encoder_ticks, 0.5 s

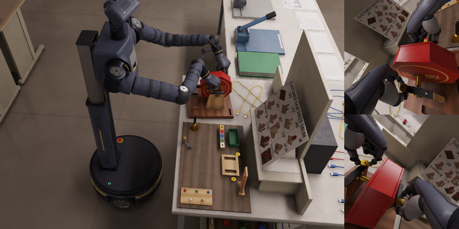R joints 75 1 -93 80 39 -80 88, 569 100 177, 0 0 -100, 100 -4 0, 9, tips 15 29 124, 15 62 126, 7 44 64, -10 41 57, -21 41 52. L joints 41 36 -28 81 64 -73 -29, 617 256 177, -1 1 -100, -70 72 1, 9, tips 16 -30 124, 16 -63 126, 6 -44 64, -10 -41 58, -21 -40 52. Torso joints 756. Base. Camera 425 -1412 1535, -4 69 -73, 100 8 2
2902,2060,987,2954,2486,1135,3044,9,15,29,124,15,62,126,7,44,64,-10,41,57,-21,41,52,2518,2462,1724,2966,2779,1215,1719,9,16,-30,124,16,-63,126,6,-44,64,-10,-41,58,-21,-40,52,756,0,0,2048

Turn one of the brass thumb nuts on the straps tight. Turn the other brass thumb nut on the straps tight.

2878,1939,1019,2796,2487,931,3284,0,16,42,120,17,49,122,7,45,63,-11,42,56,-21,41,52,2630,2413,1685,2755,2949,1068,1293,0,16,-41,121,17,-51,122,6,-45,63,-11,-41,57,-21,-41,51,757,0,0,2048
